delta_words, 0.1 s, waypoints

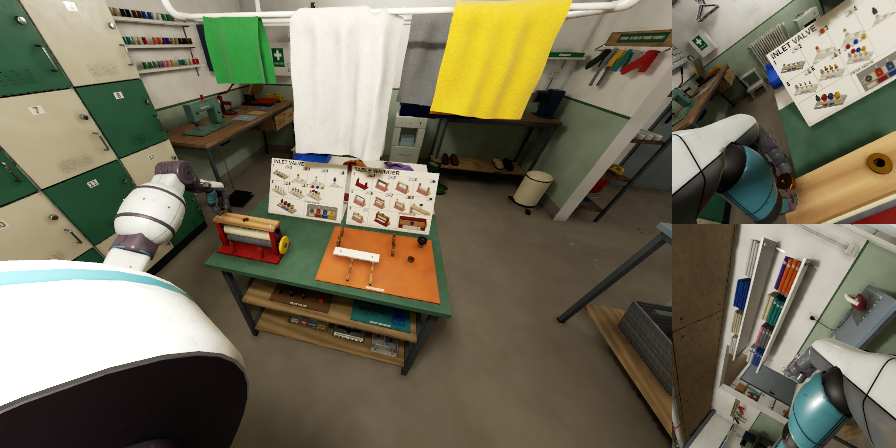R 648 338 -164, 24 -15 96, 97 -3 -25, 119, tips 21 -14 152, 30 130 154, 6 130 155. L -498 559 794, -1 100 -1, -13 -1 -99, 16, tips 24 -41 152, 30 -82 154, 5 -73 154. Base. Head 37 39. Camera 750, 0 63 78, 100 0 0

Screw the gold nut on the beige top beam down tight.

R right 0 tipaway 0t500500500 L right 1 up 1 cw 24 close 16t499478492i499515496m500508496 B500500499 E499500
